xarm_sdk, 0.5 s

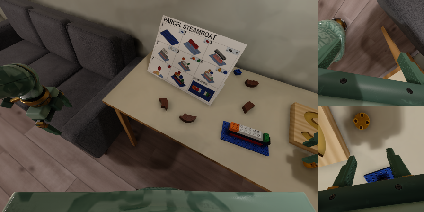R 275 -538 78, -1 -1 -100, -84 54 0, 57. L 396 374 112, 1 1 -100, 100 1 1, 110. Base. Head 0 56. Camera 138 0 579, 56 0 -83, 0 -100 0
right.set_servo_cartesian([275.1, -537.9, 78.3, 179.8, -0.5, -122.9])
right.set_gripper_position(444)
left.set_servo_cartesian([396.2, 373.8, 112.4, 179.6, -0.3, 90.7])
left.set_gripper_position(850)
base.move(0.0, 0.0, 0.0)
head.move(0.0, 56.1)

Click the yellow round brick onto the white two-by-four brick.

right.set_servo_cartesian([244.3, -591.7, 50.3, 179.7, -0.4, -127.4])
left.set_servo_cartesian([396.3, 373.7, 112.5, 179.6, -0.3, 90.7])
base.move(0.0, 0.1, 0.0)
